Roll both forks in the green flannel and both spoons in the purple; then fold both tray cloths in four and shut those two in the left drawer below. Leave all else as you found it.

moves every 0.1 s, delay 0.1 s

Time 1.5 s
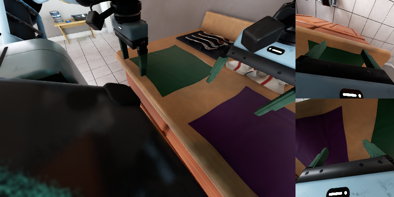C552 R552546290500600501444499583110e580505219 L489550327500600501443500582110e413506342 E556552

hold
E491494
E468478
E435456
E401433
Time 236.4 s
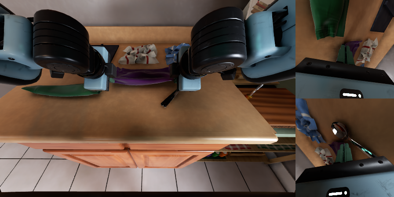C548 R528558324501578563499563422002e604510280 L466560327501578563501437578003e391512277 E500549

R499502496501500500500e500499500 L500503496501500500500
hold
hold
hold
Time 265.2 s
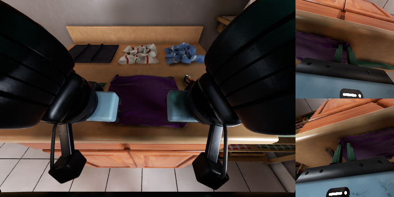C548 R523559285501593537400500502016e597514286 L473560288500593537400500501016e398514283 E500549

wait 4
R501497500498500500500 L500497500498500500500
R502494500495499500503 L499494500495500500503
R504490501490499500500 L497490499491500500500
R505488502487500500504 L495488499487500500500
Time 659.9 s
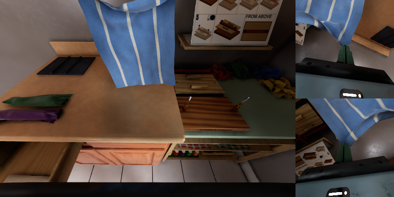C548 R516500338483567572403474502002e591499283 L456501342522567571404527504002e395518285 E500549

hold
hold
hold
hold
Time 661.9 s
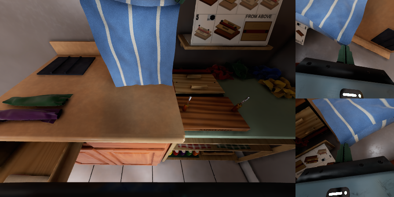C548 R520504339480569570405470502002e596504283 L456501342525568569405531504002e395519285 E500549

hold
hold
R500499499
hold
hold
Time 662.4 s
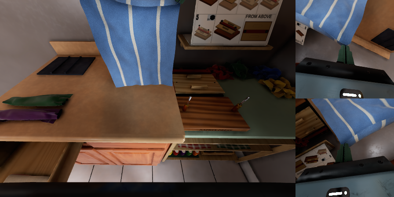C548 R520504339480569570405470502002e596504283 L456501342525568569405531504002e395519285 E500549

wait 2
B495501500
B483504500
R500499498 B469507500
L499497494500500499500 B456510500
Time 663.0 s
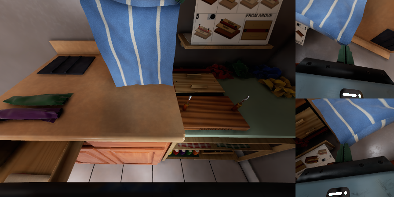C549 R520504339480569569405470502002e596503280 L456502342525568569405531504002e394519281 E500549

B447512501
B443513501
B444513500
B449512500
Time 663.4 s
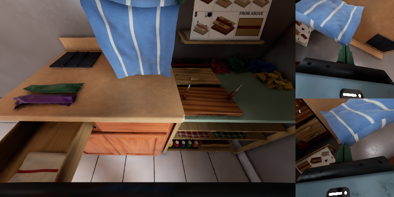C548 R520504339480569570405470502002e596504280 L457501342525568569405531504002e394519282 E500549

B459510500
B472507501
B486503500
hold
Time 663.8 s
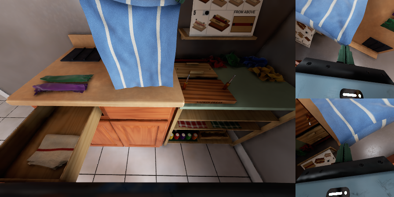C548 R520503339480568570405470502002e597504284 L457501342525568569405531504002e395519286 E500549

hold
hold
hold
hold
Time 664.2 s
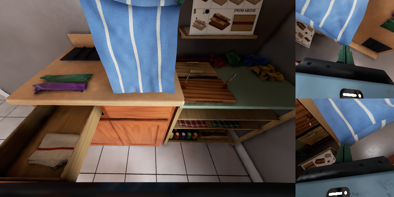C548 R520504339480569570405470502002e596504283 L457501342525568569405531504002e395519285 E500549

hold
hold
hold
hold
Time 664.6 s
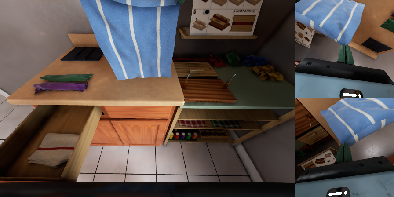C548 R520504339480569570405470502002e596504283 L457501342525568569405531504002e395519285 E500549

hold
hold
hold
hold
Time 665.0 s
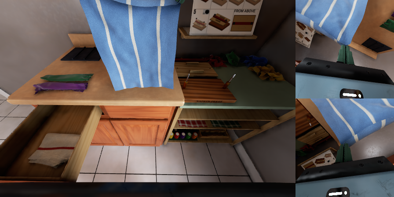C548 R520504339480569570405470502002e596504283 L457501342525568569405531504002e395519285 E500549

hold
hold
hold
hold
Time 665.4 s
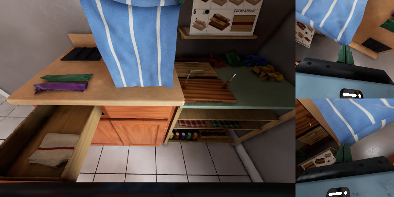C548 R520504339480569570405470502002e596504283 L457501342525568569405531504002e395519285 E500549

hold
hold
hold
hold
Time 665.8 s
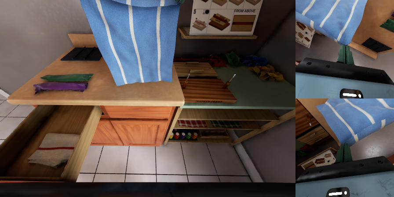C548 R520504339480569570405470502002e596504283 L457501342525568569405531504002e395519285 E500549

hold
hold
hold
hold
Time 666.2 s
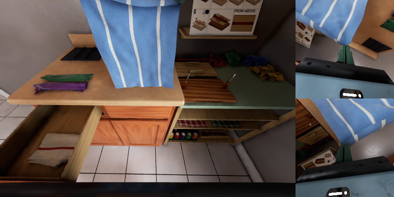C548 R520504339480569570405470502002e596504283 L457501342525568569405531504002e395519285 E500549

hold
hold
hold
hold
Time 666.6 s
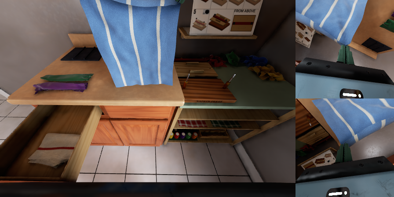C548 R520504339480569570405470502002e596504283 L457501342525568569405531504002e395519285 E500549

hold
hold
hold
hold
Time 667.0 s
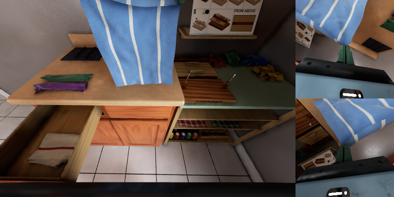C548 R520504339480569570405470502002e596504283 L457501342525568569405531504002e395519285 E500549

hold
hold
hold
hold
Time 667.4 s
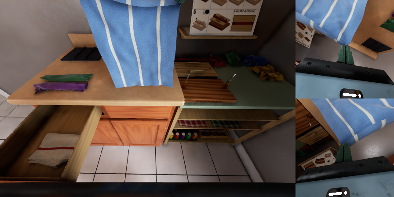C548 R520504339480569570405470502002e596504283 L457501342525568569405531504002e395519285 E500549

hold
hold
hold
hold
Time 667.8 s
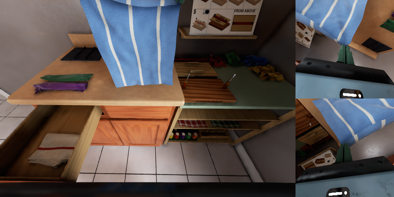C548 R520504339480569570405470502002e596504283 L457501342525568569405531504002e395519285 E500549

hold
hold
hold
hold
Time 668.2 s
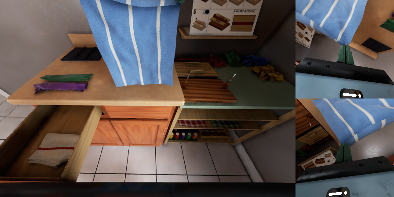C548 R520504339480569570405470502002e596504283 L457501342525568569405531504002e395519285 E500549

hold
hold
hold
hold
R500502500 L500501500
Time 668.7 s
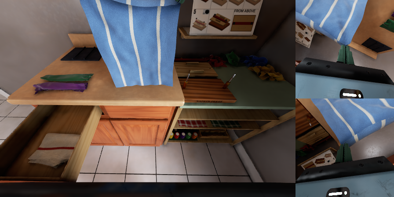C548 R520504339480569570405470502002e596504283 L457501342525568569405531504002e395519285 E500549

R500504499
R500505499 L500502501
R500506498500499500500 L500502501
R500508498 L500503500500499500500
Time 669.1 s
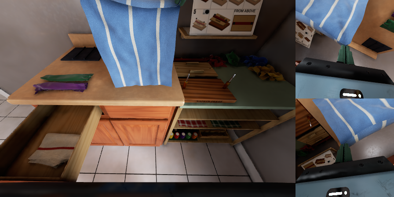C548 R520505339480569570405470502002e597505283 L457502343525568569405531504002e395519285 E500549

R500509498500499500500 L500503500
R500509498500499500500 L500504501
R500509499 L500505502
R500510500500499500500 L500506502
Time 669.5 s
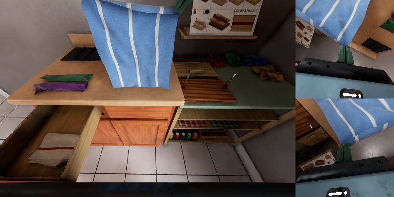C548 R520509338479569570405470501002e599507284 L457503343525568569405531503002e394520285 E500549

R500511502 L500507503500499500500
R500512504 L500510505
R500513506 L500512507
R500513509 L500512509
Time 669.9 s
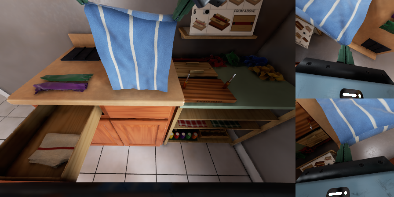C548 R520514339479569570405470500002e600510285 L457507345524568569405531502002e394523285 E500549

R500512512 L500511512
R500511516 L500511516
R500510519 L500510519
R500510521e496505504 L500509521
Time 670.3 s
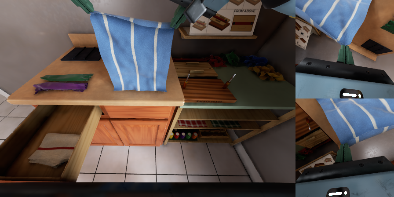C548 R520519345479569569405470500002e599514286 L457512350524568569405531502002e395526287 E500549

R500510522e497504503 L501510521
R500512522 L501512521
R500514522 L501513521
R500516521 L500515521
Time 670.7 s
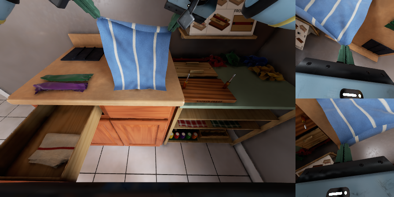C548 R520524354479569569405470500002e597516288 L457517360524568569405531502002e397529289 E500549

R500517520 L500517521
R500519520 L500519520
R500519520 L501519520500501500500
R500520520 L501520520
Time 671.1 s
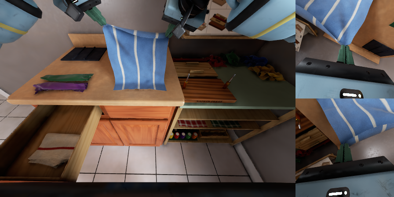C548 R520532363479569569405470500002e595521291 L457525369523568569405530502002e399533290 E500549

R500520519 L500519519e504507503
R500521518 L500520519499500499500e503505502
R500521517499499500500 L500520518e506507504
R500521517498499500500 L500521517499500500500e508509505
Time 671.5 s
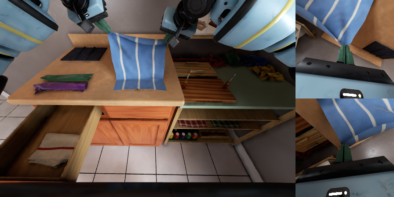C548 R520541372479569569405470500002e593526293 L457534377524569568405531502002e401536292 E500549

R500521516 L501521517498501500500e508508504
R500521515498500500500 L500520516e507506504
R500519515 L501519515498501500500
R500517513498499501500 L500518514
